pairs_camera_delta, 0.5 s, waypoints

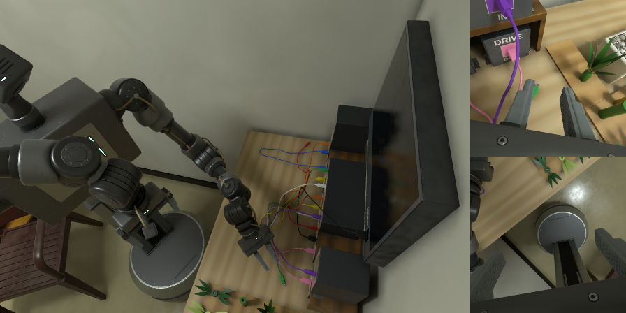R -195 171 677, 13 58 80, -66 66 -37, 110. L 120 356 904, 52 85 10, -81 53 -25, 32. Base. Camera 1084, -13 -58 -80

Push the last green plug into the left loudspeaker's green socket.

R: position x=+1 y=-1 z=+0 rotation rx=+0.1 ry=+0.1 rz=+0.2 | L: position x=+14 y=+38 z=+68 rotation rx=+0.1 ry=+1.1 rz=+1.8 | base forward=+0 left=+0 turn_left=+0.0
